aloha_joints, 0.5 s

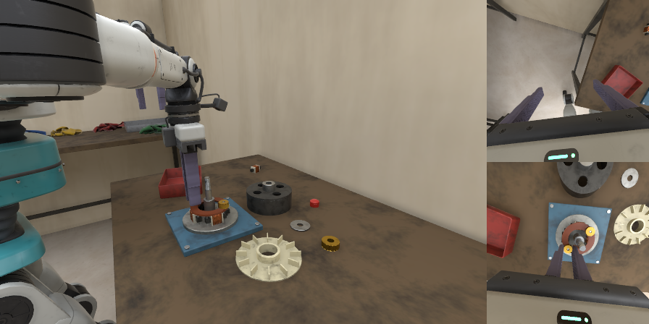R joints 85 98 -88 134 89 -88 63, 282 -389 64, 0 0 -100, -44 -90 0, 21. L joints 125 16 -114 76 126 -87 52, 500 80 239, 0 0 -100, 0 -100 0, 128. Torso joints 347. Base. Camera -35 -801 292, 74 61 -29, 63 -78 -5
[2.183, 0.274, -1.982, 1.323, 2.193, -1.527, 0.911, 1.00, 1.489, 1.706, -1.529, 2.339, 1.551, -1.533, 1.094, 0.16, 0.347, 0.000, 0.000, 0.000]

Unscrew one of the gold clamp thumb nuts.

[2.183, 0.273, -1.982, 1.322, 2.193, -1.527, 0.911, 1.00, 1.450, 1.697, -1.493, 2.338, 1.552, -1.530, 1.614, 0.28, 0.347, 0.000, 0.000, 0.000]
